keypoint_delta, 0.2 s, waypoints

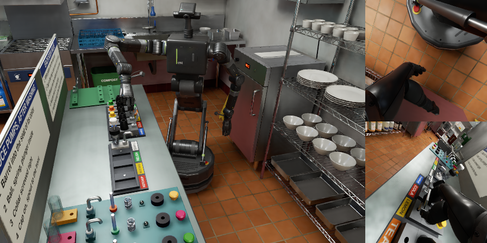R -290 722 1407, -3 100 -4, 26 -3 -97, 14, tips 15 32 124, 24 61 125, 5 62 125, -10 43 56, -22 41 51. L 400 1277 2101, 12 68 72, 11 -73 67, 96, tips 15 12 123, 21 -106 124, 4 -106 125, -13 -107 122, -28 -104 102. Base. Camera 1705, 1 50 87, 100 -2 0

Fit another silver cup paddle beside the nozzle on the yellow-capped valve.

R488512495526499492518500519t503527489i498487495m501489494r500500500l500500500 L500500500500500500500501500 B500500500
